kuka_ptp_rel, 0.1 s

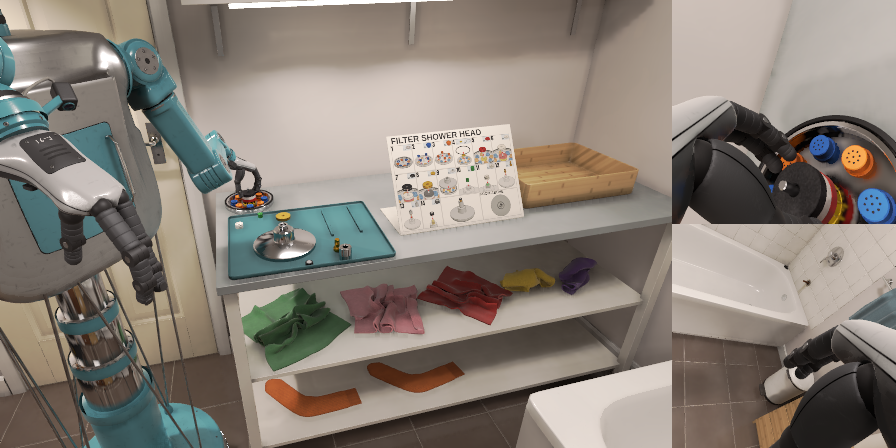R joints 66 32 -34 107 43 -109 39, 524 -216 1229, 0 0 -100, 100 0 0, 96, tips 15 -12 123, 21 106 124, 4 106 125. L joints 17 19 131 89 8 -72 -58, -61 669 850, 0 0 -100, -17 -99 0, 52, tips 15 -13 124, 24 -80 125, 7 -80 125. Torso joints 431. Base. Camera 898 -427 1465, -43 77 -47, 88 48 -3

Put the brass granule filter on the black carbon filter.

R: PTP_REL {A1 0.00, A2 -0.01, A3 -0.01, A4 -0.06, A5 -0.01, A6 0.04, A7 -0.03}
L: PTP_REL {A1 1.27, A2 -0.44, A3 -1.27, A4 3.49, A5 -0.98, A6 -2.27, A7 1.11}
L: GRIP(55.2)
L: SET_thumb({thumb_x 0.1, thumb_y 2.4, thumb_z 0.0})
L: SET_index({index_x -1.0, index_y -2.8, index_z 0.0})
L: SET_middle({middle_x 0.1, middle_y -3.2, middle_z 0.0})
